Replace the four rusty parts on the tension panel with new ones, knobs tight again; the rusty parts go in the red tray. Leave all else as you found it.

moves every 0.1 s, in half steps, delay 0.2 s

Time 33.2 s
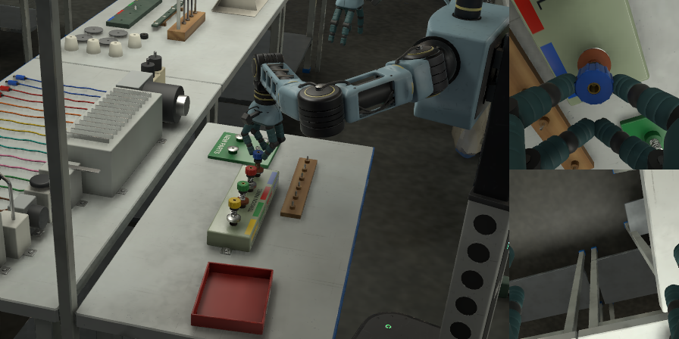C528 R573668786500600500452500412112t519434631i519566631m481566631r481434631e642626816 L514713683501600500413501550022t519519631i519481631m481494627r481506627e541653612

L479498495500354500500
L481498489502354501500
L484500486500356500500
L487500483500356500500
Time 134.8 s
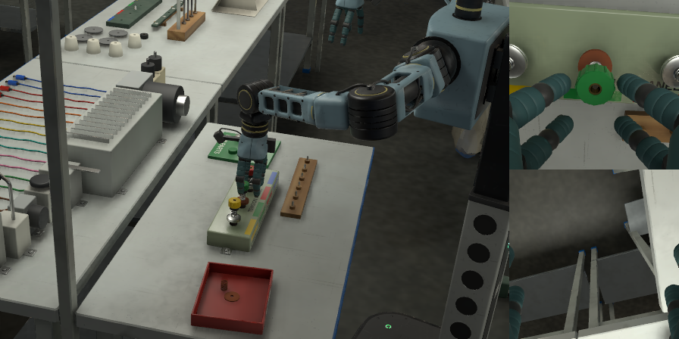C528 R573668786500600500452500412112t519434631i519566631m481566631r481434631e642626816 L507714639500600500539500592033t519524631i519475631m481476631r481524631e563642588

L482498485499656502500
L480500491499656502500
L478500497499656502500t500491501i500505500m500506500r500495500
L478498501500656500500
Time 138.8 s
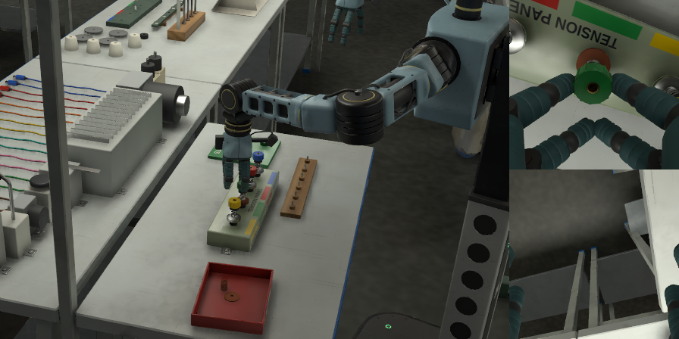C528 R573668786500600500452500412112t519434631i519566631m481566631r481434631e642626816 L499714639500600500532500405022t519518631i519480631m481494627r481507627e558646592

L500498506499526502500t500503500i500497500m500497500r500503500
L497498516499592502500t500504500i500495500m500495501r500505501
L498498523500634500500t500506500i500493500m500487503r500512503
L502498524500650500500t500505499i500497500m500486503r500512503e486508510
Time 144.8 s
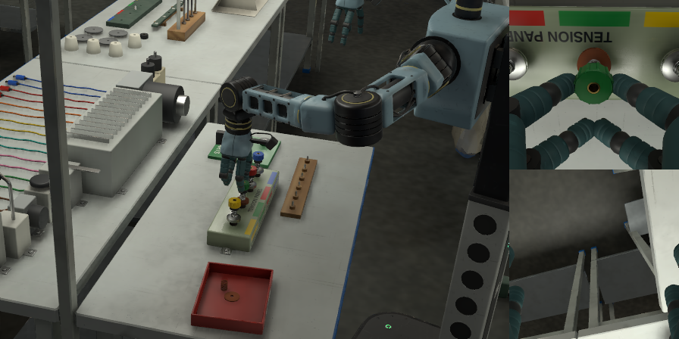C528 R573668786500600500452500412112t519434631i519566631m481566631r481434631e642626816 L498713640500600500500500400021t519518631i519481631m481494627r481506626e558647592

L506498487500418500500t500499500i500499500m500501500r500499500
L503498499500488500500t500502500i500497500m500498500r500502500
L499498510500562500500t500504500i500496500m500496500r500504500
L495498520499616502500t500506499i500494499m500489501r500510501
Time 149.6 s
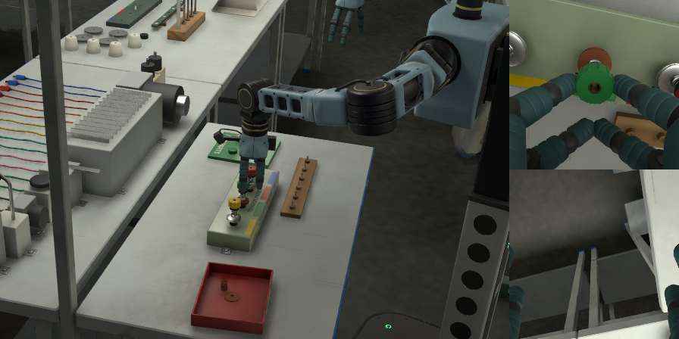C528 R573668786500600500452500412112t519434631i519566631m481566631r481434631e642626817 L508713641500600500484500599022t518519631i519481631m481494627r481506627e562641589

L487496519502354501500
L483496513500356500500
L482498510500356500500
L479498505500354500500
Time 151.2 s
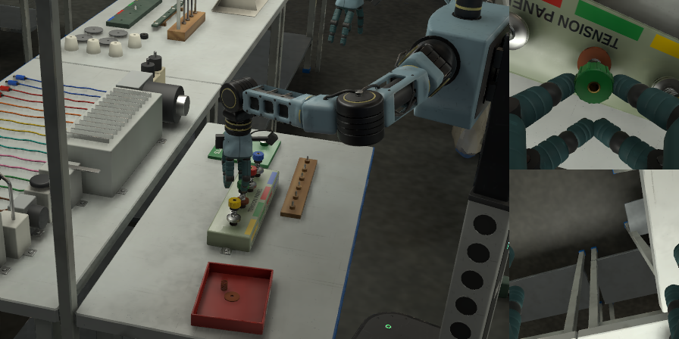C528 R573668786500600500452500412112t519434631i519566631m481566631r481434631e642626817 L499713639500600500534500406022t518519631i519481631m481494627r481506627e559646591

L501498504500528500500t500503500i500497500m500497500r500503500
L497498514500590500500t500505500i500495500m500495500r500505500
L498498523500632500500t500506500i500495499m500488502r500512502
L502498524497648501500t500504500i500497499m500487503r500513503
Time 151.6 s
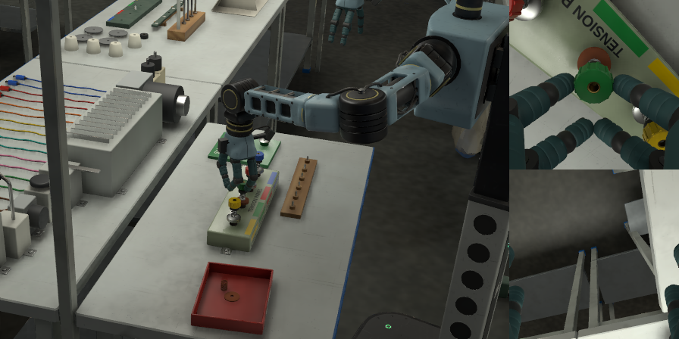C528 R573668786500600500452500412112t519434631i519566631m481566631r481434631e642626817 L499713639500600500536501407028t518522631i519478632m481491627r481509627e559646591

L506498525499652502500t500501500m500488503r500512503
L511498523499654502500t500499500
L516498520500654500500
L519498517498654499500m500497501r500503501
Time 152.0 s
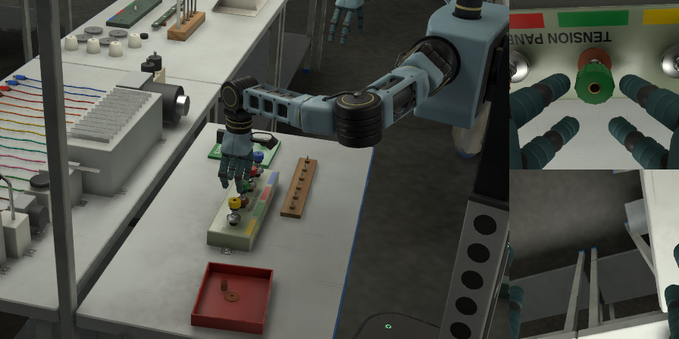C528 R573668786500600500452500412112t519434631i519566631m481566631r481434631e642626816 L499713643500600500453500412034t518525631i519475631m481478630r481522630e557648593

L523500512498654499500
L525500507500654500500
L527498501500652500500
L527498497500652500500
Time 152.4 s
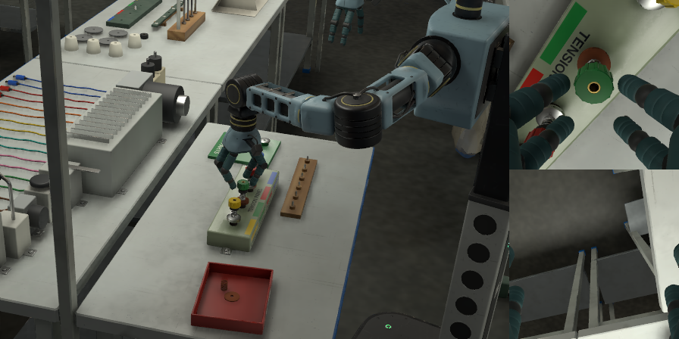C528 R573668786500600500452500412112t519434631i519566631m481566631r481434631e642626817 L502713645500600500402500480034t518525631i519475631m481476631r481524631e557648593

L526498492499652502500
L524498487500654500500
L520498484500654500500
L515498480500654500500
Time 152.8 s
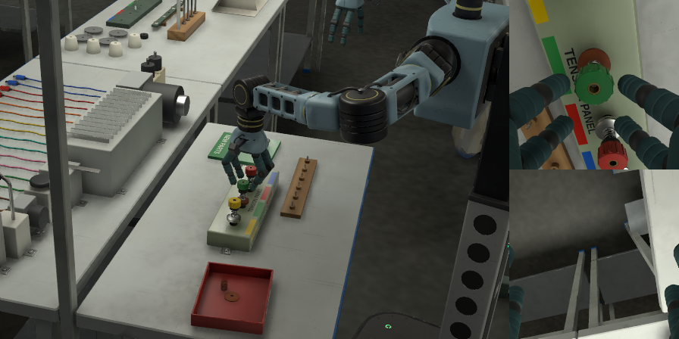C528 R573668786500600500452500412112t519434631i519566631m481566631r481434631e642626817 L506713644500600500422500562034t518525631i519475631m481476631r481524631e560644591

L510500478500654500500
L506500477500654500500
L500498475500654500500e509492493
L495498477500654500500t500495500i500505500m500504500r500496500
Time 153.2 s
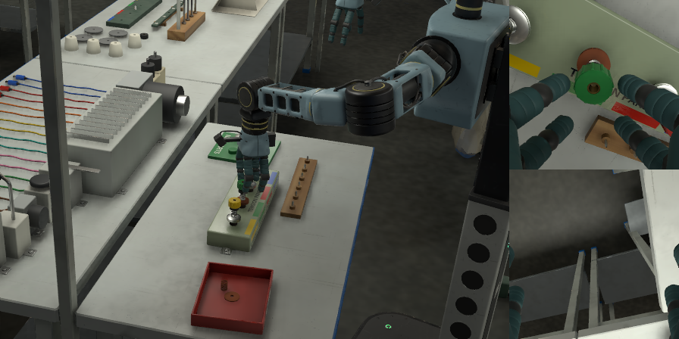C528 R573668786500600500452500412112t519434631i519566631m481566631r481434631e642626816 L508713641500600500499500600034t518525631i519475631m481476631r481524631e562640589

L491498478499654502500t500490500i500510500
L487498483499646502500t500495500m500504500r500496500
L489498488499604502500t501500500i500501500m500504500r500496500
L494498494500558500500i500499499m500504500r500496500
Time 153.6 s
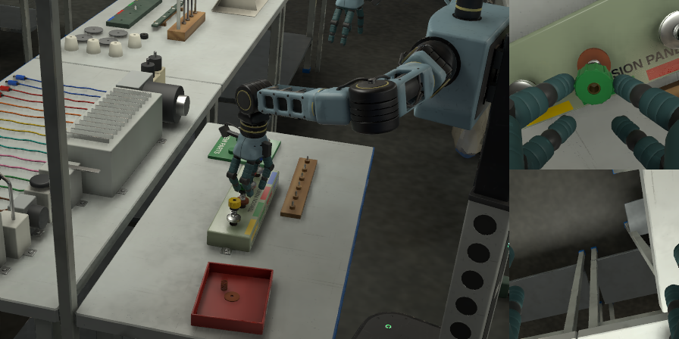C528 R573668786500600500452500412112t519434631i519566631m481566631r481434631e642626816 L506713637500600500576500565024t518520631i519480631m481479631r481521631e563639588

Lm500504500r500496500
Lt500498500i500503500m500501500r500499500
Lt499493498i500510498m500507498r500493498
Lt499488496i500517495m500513495r500487495
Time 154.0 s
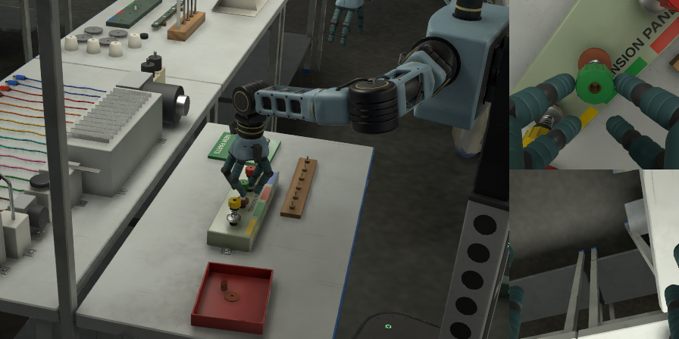C528 R573668786500600500452500412112t519434631i519566631m481566631r481434631e642626816 L505713636500600500590500544027t519521631i519479631m481483631r481517631e563639589

L508498503500472500500t500486495i500521492m500517493r500483493
L513500506500426500500
L517498512500384500500t500486495i500521491
L517498519500360500500i500521492
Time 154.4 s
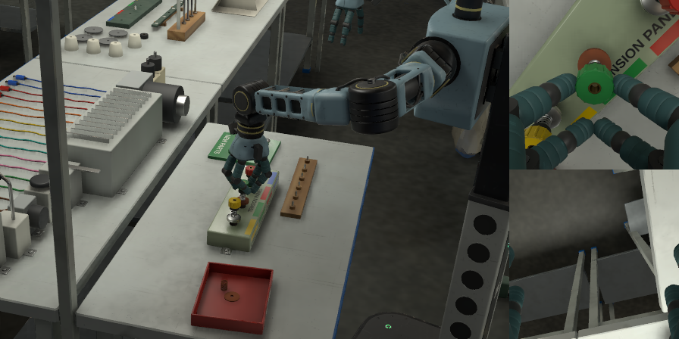C528 R573668786500600500452500412112t519434631i519566631m481566631r481434631e642626816 L506713637500600500582500557022t519519631i519481631m481494627r481506627e563639589

L514498522500352500500
L509498524500348500500
L504498525500348500500
L498498525502346501500
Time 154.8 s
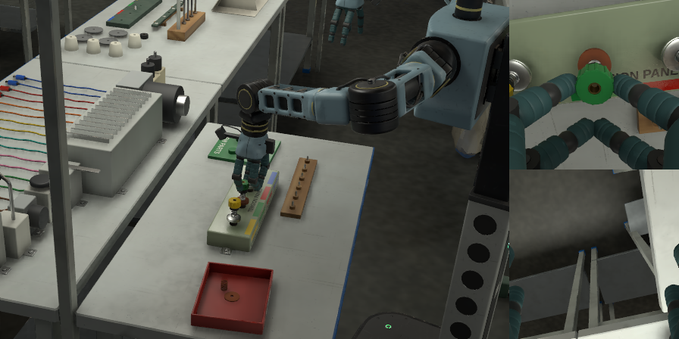C528 R573668786500600500452500412112t519434631i519566631m481566631r481434631e642626816 L508713640500600500515500599022t518519631i519481631m481494627r481506627e562640589

L494498523502346501500
L489498519502346501500
L486498516500348500500
L481498512500348500500e481522512
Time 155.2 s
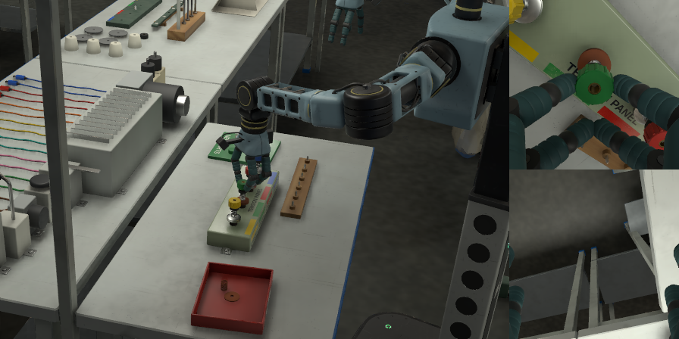C528 R573668786500600500452500412112t519434631i519566631m481566631r481434631e642626816 L507713643500600500434500575022t518519631i519481631m481494627r481506627e560643590

L480498508500348500500
L478498503502348501500
L478498497502348501500
L479498493500346500500
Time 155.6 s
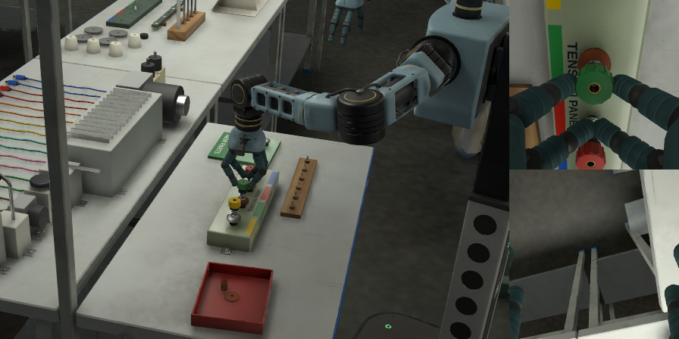C528 R573668786500600500452500412112t519434631i519566631m481566631r481434631e642625817 L503713645500600500400500497022t518519631i519481631m481494627r481506627e558647592

L481498487500346500500i499521491
L485498482500346500500i499521491
L490498480499348502500i499521491
L495498477500348500500t500487496i499522491
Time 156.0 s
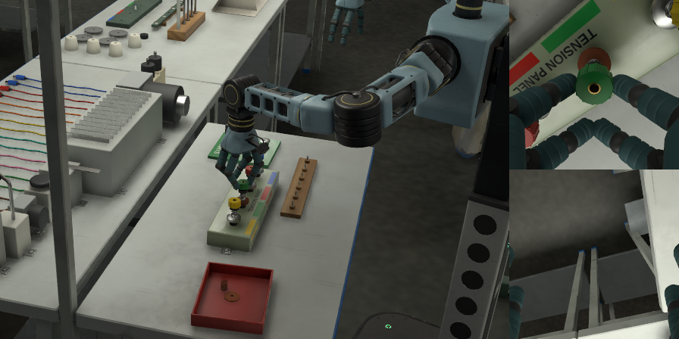C528 R573668786500600500452500412112t519434631i519566631m481566631r481434631e642625817 L499713643500600500438500421022t518519631i519481631m481494627r481506627e557648593

L500498477500348500500i499522491
L504498476500348500500i498522491
L507496481500374500500i498521491
L506492487500420500500i498522491
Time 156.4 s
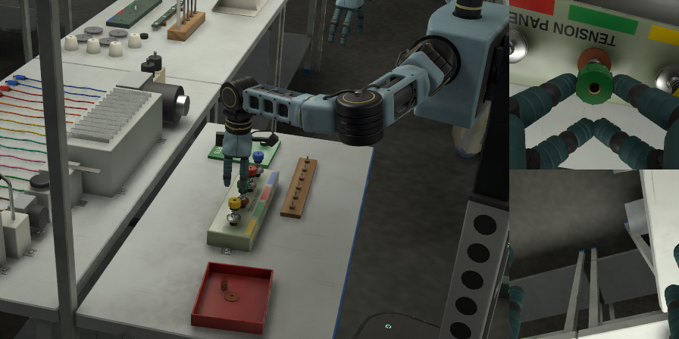C528 R573668786500600500452500412112t519434631i519566631m481566631r481434631e642625817 L499713639500600500520500402022t518519631i519481631m481494627r481506627e558646592

L506490494i498522491
Li498522491
Li498522491
L502498501i498522491
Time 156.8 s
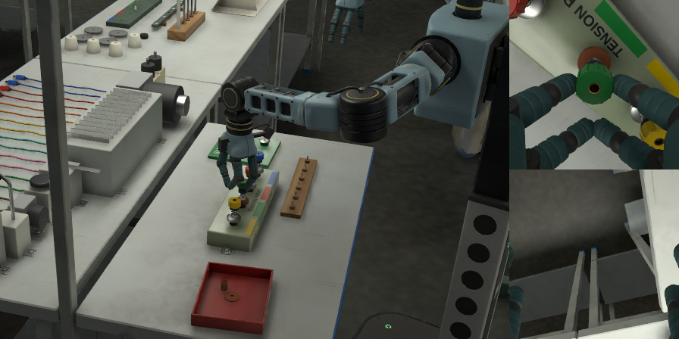C528 R573668786500600500452500412112t519434631i519566631m481566631r481434631e642625817 L499712638500600500553500415022t518519631i519481631m481494627r481506627e559644591

L502498501i498522491
Li498522491
L502496501i498522491
L502486501i498522491
L503474503500506500500i498522491
L509464516500536500500i497522491
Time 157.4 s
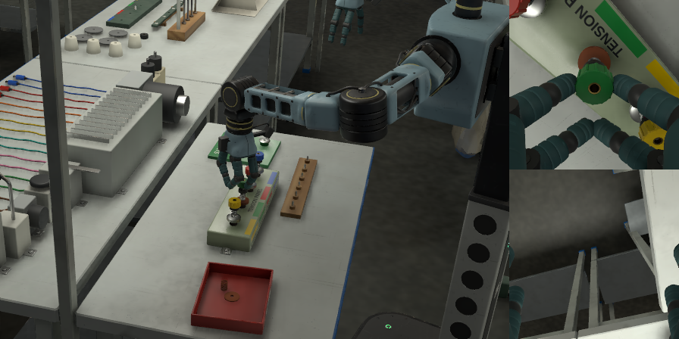C528 R573668786500600500452500412112t519434631i519566631m481566631r481434631e642625817 L499712638500600500553500415022t518519631i519481631m481494627r481506627e559645591

L516460533500570500500i497522491
L528470554500602500500i497522491
L538482568500618500500t501487496i497522491
L548496576500626500500i497522491
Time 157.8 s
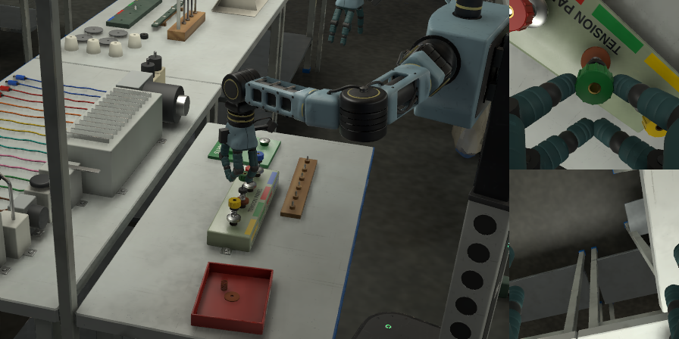C528 R573668786500600500452500412112t519434631i519566631m481566631r481434631e642625817 L500706641500600500531500405022t518519631i519481631m481494627r481506627e558645592

L553502578500628500500i497522491
L558506577500628500500i497522491e478524520
L558508575500628500500i497522491
L563510575500630500500i497522491
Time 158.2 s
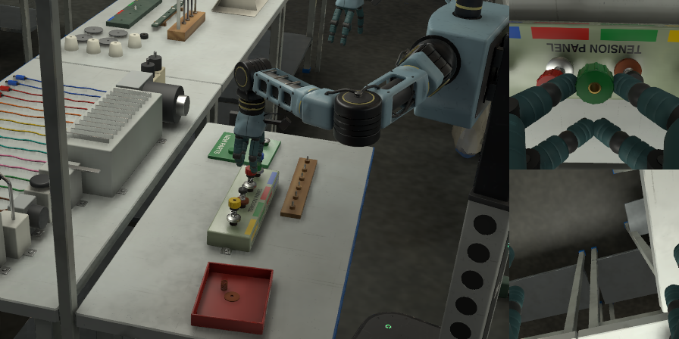C528 R573668786500600500452500412112t519434631i519566631m481566631r481434631e642625817 L508705653500600500461500408022t519519631i519481631m481494627r481506627e556649594

L564510571500630500500i497522491
L567510568500628500500i497522491
L567508564500628500500i497522491
L568508560500628500500i497522491
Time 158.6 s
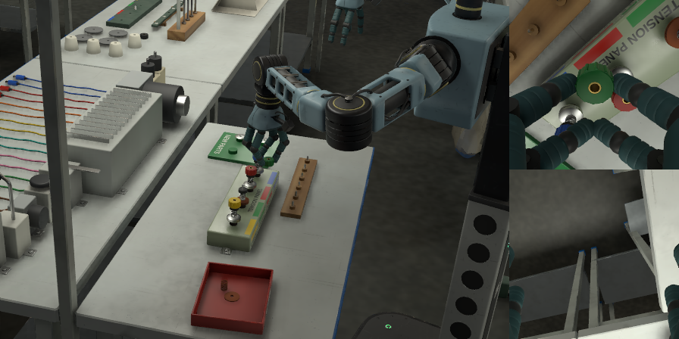C528 R573668786500600500452500412112t519434631i519566631m481566631r481434631e642626816 L518707666499600500409499458022t519519631i519481631m481494627r481506627e552653598

L568508555501628498500i497522491
L567508551501628498500i497522491
L566510548501628498500i497522491
L565510546500630500500i497522491
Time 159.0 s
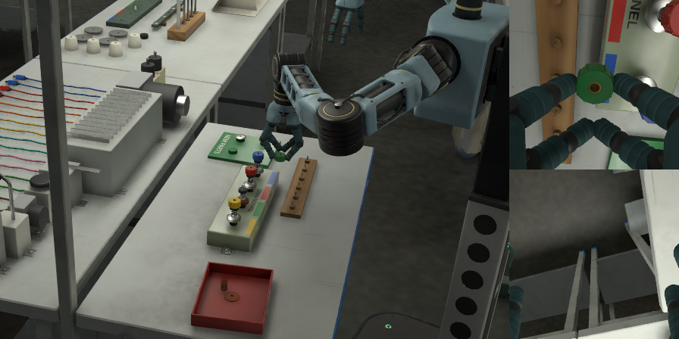C528 R573668786500600500452500412112t519434631i519566631m481566631r481434631e642626816 L528709676499600500405500530022t519519631i519481631m481494627r481506627e549658603

L563510543500630500500i497522491
L558510541500630500500i497522491
L553512537500626500500i497522491
L543518530500616500500i497522491
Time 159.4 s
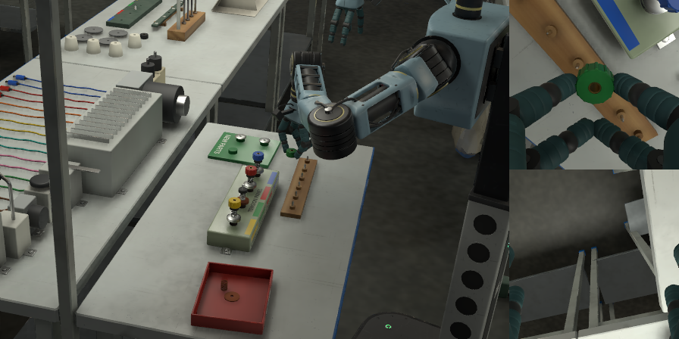C528 R573668786500600500452500412112t519434631i519566631m481566631r481434631e642626816 L539711683500600500451500587022t519519631i519481631m481494627r481506627e546663608

L533524522500600500500i497522491
L519522511500568500500i497522491
Li497522491
Li497522491
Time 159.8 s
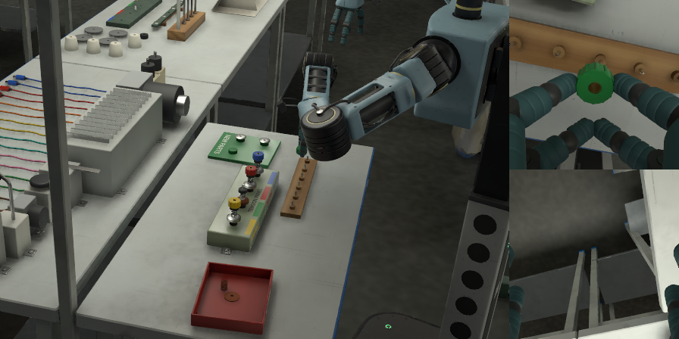C528 R573668786500600500452500412112t519434631i519566631m481566631r481434631e642626816 L545714688499600500513501599022t519519631i519481631m481494627r481506627e544666613

Li497522491
Li497522491
Li497522491
L503508499i497522491
L501522496501500498500i497522490
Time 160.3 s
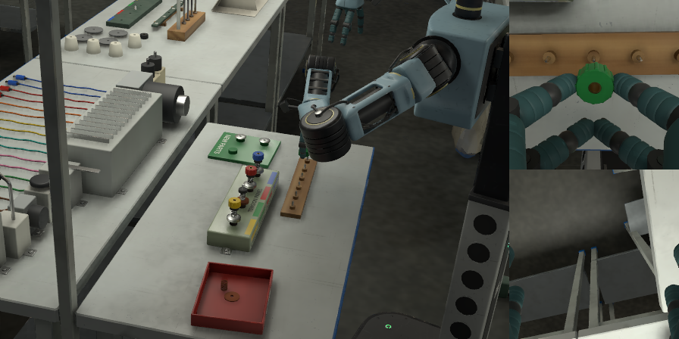C528 R573668786500600500452500412112t519434631i519566631m481566631r481434631e642626816 L546715689499600500522500597022t519519631i519481631m481494627r481506627e544666613

L501540496i497522490
L501552498i497522490
L501556498i497522491
L503556499i497521491
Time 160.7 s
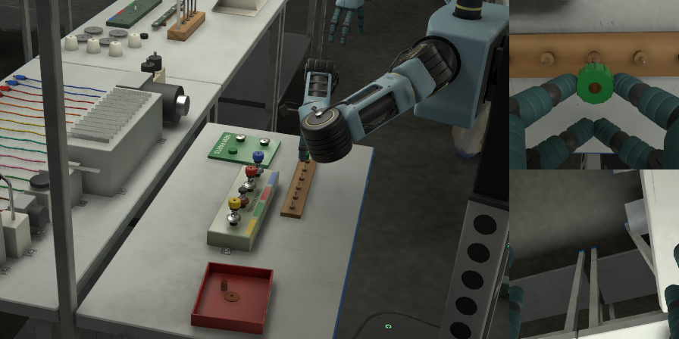C528 R573668786500600500452500412112t519434631i519566631m481566631r481434631e642626817 L546719688500600500522500597022t519520631i519482631m481494627r481506627e545668612

L503548499i497521491
L503538499i497521491
L502524501i497521491
Li497521491
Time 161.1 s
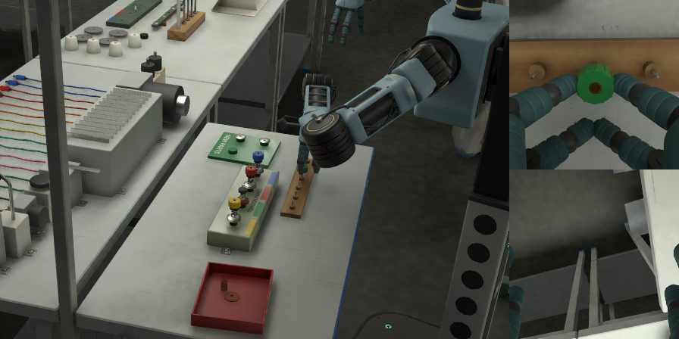C528 R573668786500600500452500412112t519434631i519566631m481566631r481434631e642626816 L546728688500600500522500597022t519520631i519482631m481494627r481506627e547670612

Li497521491
Li497521491
Li497521491
Li497521491
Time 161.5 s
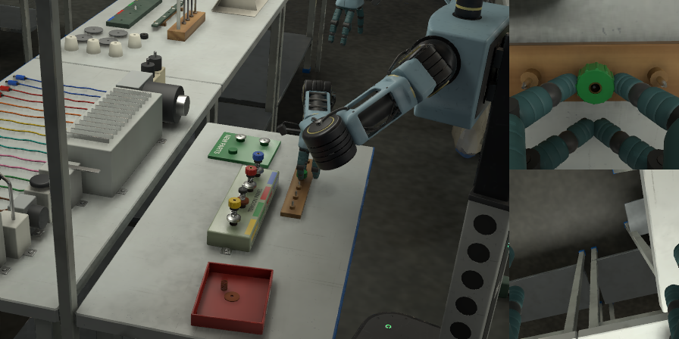C528 R573668786500600500452500412112t519434631i519566631m481566631r481434631e642626816 L546731689500600500522500597022t519520631i519482631m481494627r481506627e547671612

Lt500490497i498516494m500505498r500495498
Lt500497499i499506498m500502499r500498499
Lt500501500i500499500m500499500r500501500
Lt500503500i500497500m500497500r500503500
L503496499t500505500i500495500m500495500r500505500
L503480499t500507500i500493500m500487503r500513503
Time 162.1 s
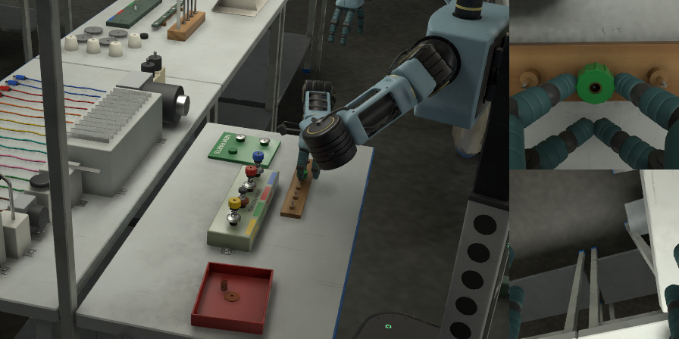C528 R573668786500600500452500412112t519434631i519566631m481566631r481434631e642626816 L546731689500600500522500597026t519522631i519479631m481492627r481508627e547671612

L499460496t499500500i500499500m500490503r500510503
L491446484t499497500i500502500m500491503r500509503
L476440466i500503500m500495502r500505502
L454442437r500504501
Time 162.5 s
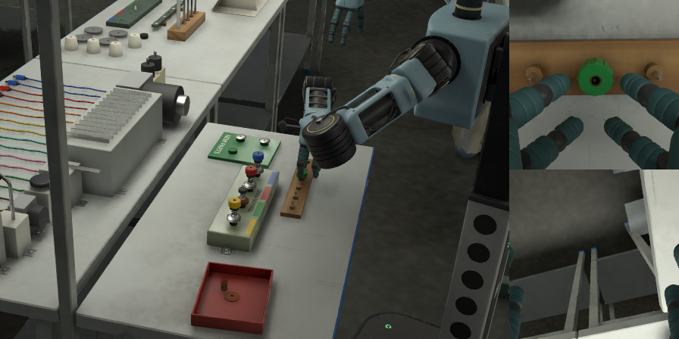C528 R573668786500600500452500412112t519434631i519566631m481566631r481434631e642626816 L546726688500600500522500597032t519524631i519476631m481482630r481518630e546669611

L432444411m500498501
L417448391
L409452379m500499500
L407452377499500502500m500499500
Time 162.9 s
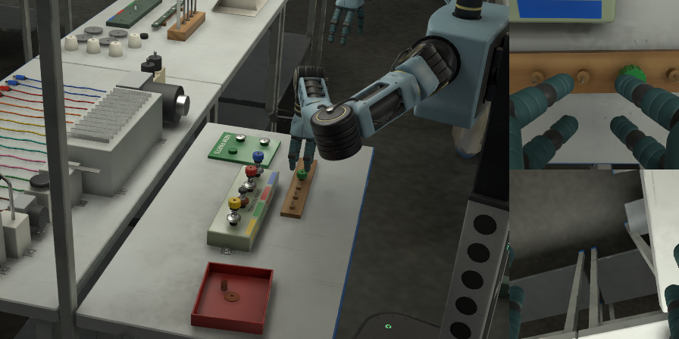C528 R573668786500600500452500412112t519434631i519566631m481566631r481434631e642626817 L536716675500600500523500597029t518522631i519478631m481479631r481521631e551657600

L407454377
L408456381
L412462387
L426478402
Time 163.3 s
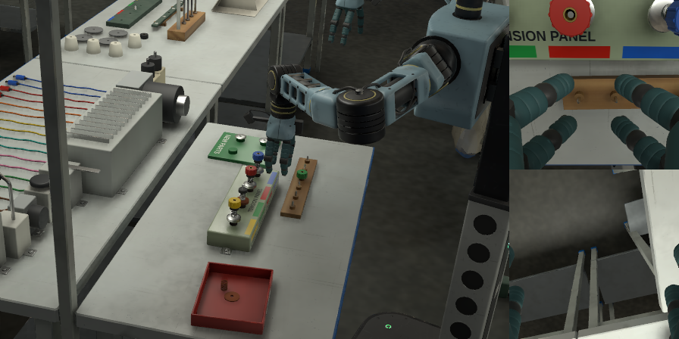C528 R573668786500600500452500412112t519434631i519566631m481566631r481434631e642626817 L520709655500600501523499597028t518522631i519478631m481478631r481522631e560643590

L443496421
L463524447
L479544469
L492556487
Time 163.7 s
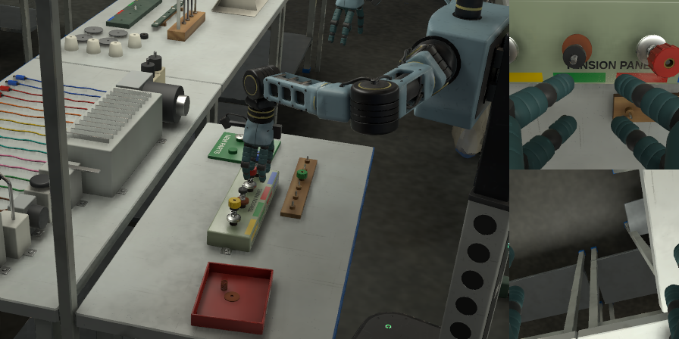C528 R573668786500600500452500412112t519434631i519566631m481566631r481434631e642626816 L509708641500600501522499597028t518522631i519478631m481478631r481522631e563639588

L499554496
L503536499
L502518501
hold
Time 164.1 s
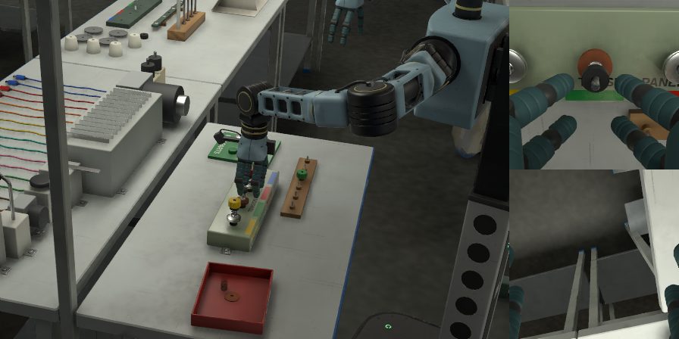C528 R573668786500600500452500412112t519434631i519566631m481566631r481434631e642626816 L508716639500600500523500597028t518522631i519478631m481478631r481522631e562641589

hold
hold
Lt500494500i500506500m500506500r500495500
Lt500497500i500502500m500502500r500499500
Lt500495498i500507498m500507498r500493498
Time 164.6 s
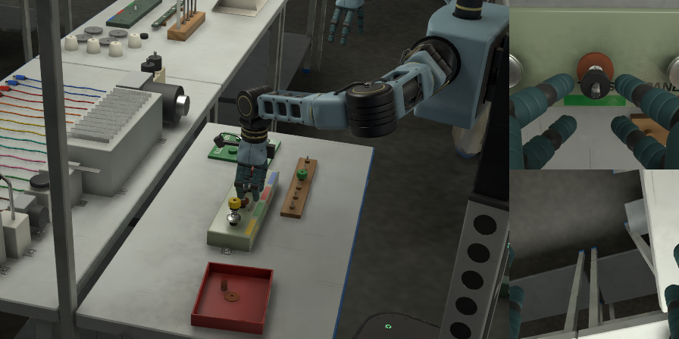C528 R573668786500600500452500412112t519434631i519566631m481566631r481434631e642626816 L508717639500600500523500597027t518521631i519479631m481479631r481521631e562641589

Lt500495500i500505500m500505500r500496500
hold
Lt500502501i500498501m500503501r500498501
Lm500503501r500497501
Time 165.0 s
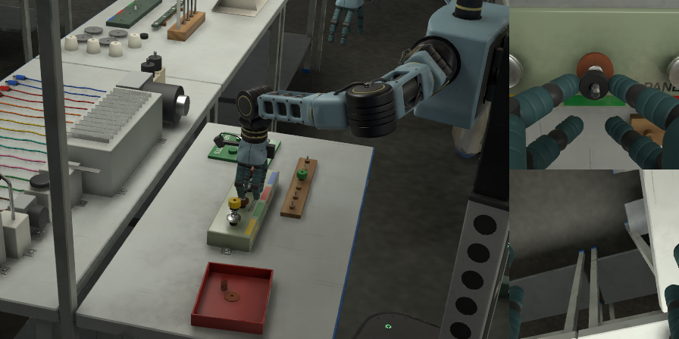C528 R573668786500600500452500412112t519434631i519566631m481566631r481434631e642626816 L508717639500600500523500597018t518517631i519483631m481485631r481516630e562641589

Lm500503500r500496500
Lt500495499i500505499m500503499r500498499
Lt500491498i500511497m500507497r500494498
Lt500494500i500506500m500501500r500499500
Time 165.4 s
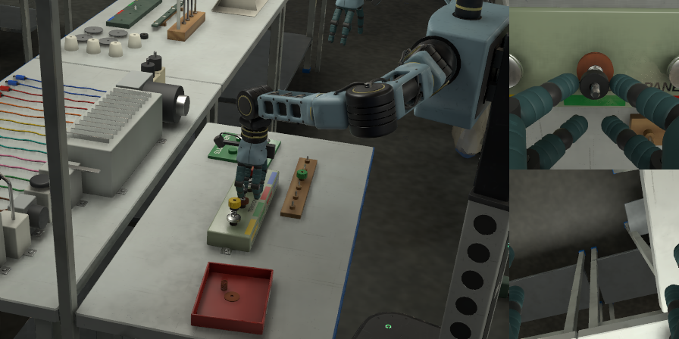C528 R573668786500600500452500412112t519434631i519566631m481566631r481434631e642626816 L508717639500600500523500597021t518518631i519482631m481488631r481513631e562641589

Lt500499499i500502499m500501500r500499500
Lt500496498i500507497m500504498r500496498
Lt500494497i500511496m500508497r500493497
L502492501i500510496m500507497
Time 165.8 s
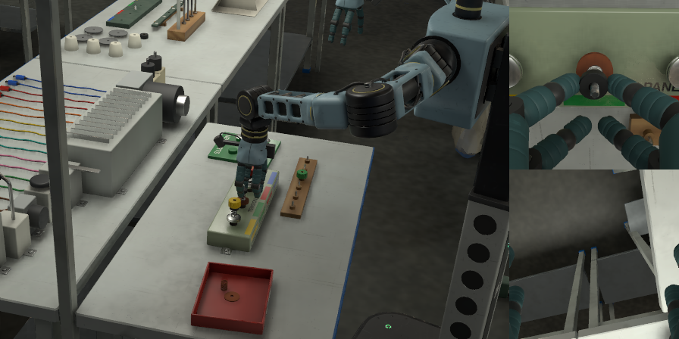C528 R573668786500600500452500412112t519434631i519566631m481566631r481434631e642626816 L508717639500600500523500597017t518516631i519483631m481491630r481511630e562641589

L504478501
L504464501t500494498r500496499
L504452501
L509450505
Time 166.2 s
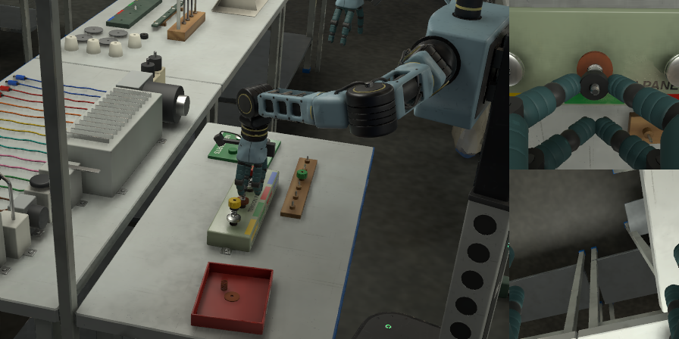C528 R573668786500600500452500412112t519434631i519566631m481566631r481434631e642626816 L508714639500600500523500597015t518516631i519484631m481494629r481508629e563640589

L518454510
L539470526
L568494549
L595518569
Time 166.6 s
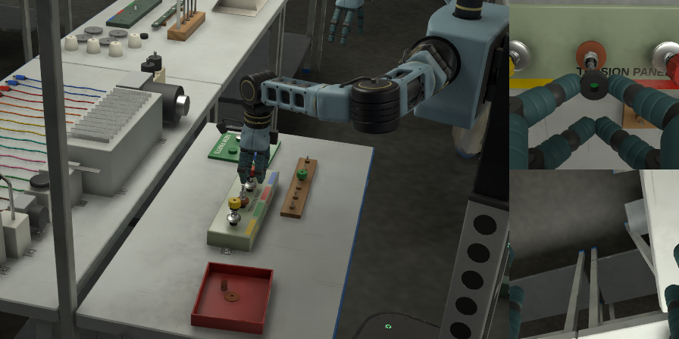C528 R573668786500600500452500412112t519434631i519566631m481566631r481434631e642626816 L510707641499600500522500597015t518516631i519484631m481494629r481507629e564638588

L616534585
L621542589
L620544586
L598544572
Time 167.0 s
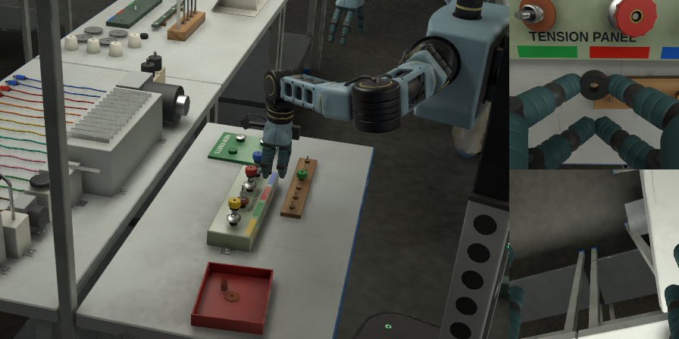C528 R573668786500600500452500412112t519434631i519566631m481566631r481434631e642626816 L527711654499600499523501597015t518516631i519484631m481494629r481507629e563639588

L573544551
L544534530
L523520514
hold
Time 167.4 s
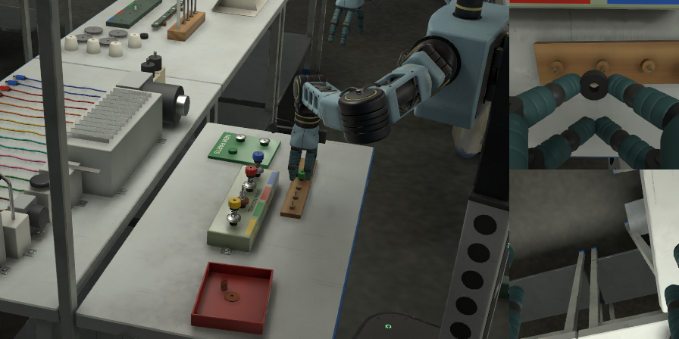C528 R573668786500600500452500412112t519434631i519566631m481566631r481434631e642626816 L540719663499600500523500597015t518516631i519484631m481494629r481507629e559647591

L504502501
hold
hold
L501518498
L501538498
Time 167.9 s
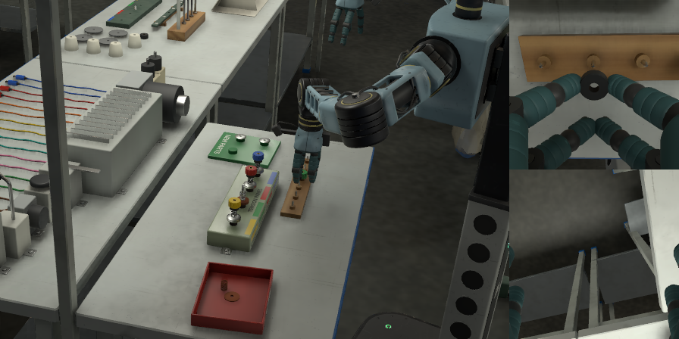C528 R573668786500600500452500412112t519434631i519566631m481566631r481434631e642626816 L541720664500600500523500597015t518516631i519484631m481494629r481507629e559648592

L503554499
L503558499
L503548499
L503536499
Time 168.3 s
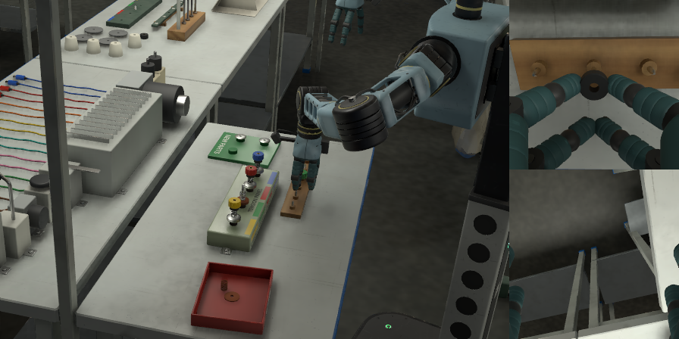C528 R573668786500600500452500412112t519434631i519566631m481566631r481434631e642626816 L541727664500600500522500597015t518516631i519484631m481494629r481507629e558651593

hold
L502508501
hold
hold
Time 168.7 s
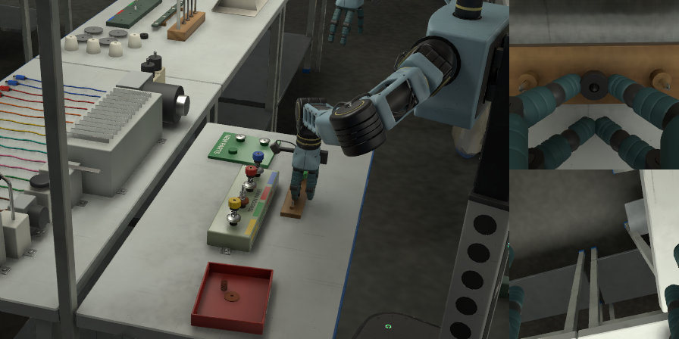C528 R573668786500600500452500412112t519434631i519566631m481566631r481434631e642626816 L541732664500600500523500597015t518516631i519484631m481494629r481507629e557653593

hold
Lt500497499i500505498m500502499r500498499
Lt500501500i500501500m500501500r500501500
Lt500502500i500498500m500498500r500502500
L503496499t500504500i500496500m500496500r500504500
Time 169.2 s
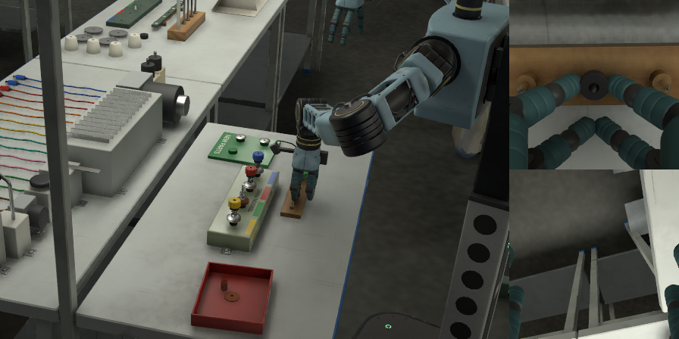C528 R573668786500600500452500412112t519434631i519566631m481566631r481434631e642626816 L541732664500600500523500597017t518516631i519484631m481494629r481508629e557653593

L503480499t500506500i500493500m500488501r500510501
L499460497t500502500i500498500m500492501r500506501
L484442486t500499500i500501500m500492501r500506501
L465432473m500496501r500503501
